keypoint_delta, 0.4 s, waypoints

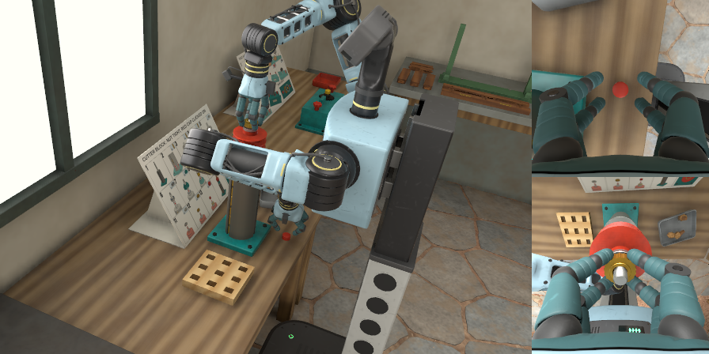R 22 564 1166, 0 100 0, 38 0 92, 15, tips 19 -15 130, 19 16 130, -19 14 130, -19 -15 130. L 166 901 1171, 12 91 40, 96 0 -28, 39, tips 19 27 131, 19 -27 131, -19 -28 131, -19 27 131. Base. Camera 954, 6 53 85, 99 -11 0

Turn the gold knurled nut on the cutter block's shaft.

R500500500506499483494499518t499490500i500510500m500511500r500490500 L500500500504500499495500501t500501500i500500500m500500500r500501500 B500500500
